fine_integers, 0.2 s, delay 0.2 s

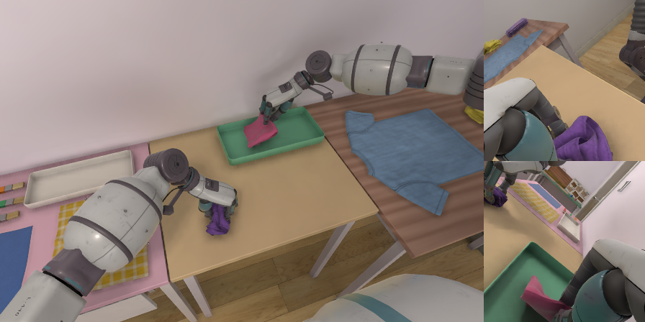R 833 -32 86, 14 24 -96, 0 97 25, 0, tips 22 45 154, 25 66 155, 9 56 78. L 548 237 26, 0 0 -100, 23 97 0, 15, tips 21 -32 154, 30 -69 155, 5 -65 156. Base. Camera 156 299 751, 60 -20 -77, -33 -95 -1
83321,-3154,8608,222,29775,3719,0,2160,4547,15389,2473,6602,15545,894,5599,7834,54769,23682,2605,3653,31152,-48,1484,2119,-3171,15392,2971,-6856,15521,535,-6535,15561,0,0,0

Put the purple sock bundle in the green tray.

83017,-10950,4682,-88,29643,7709,0,2301,6095,14910,2732,4962,14941,897,5602,7826,54780,23735,2454,3657,31165,-79,42,2233,-4888,14996,2904,-5927,15116,601,-5871,15260,6,16,1
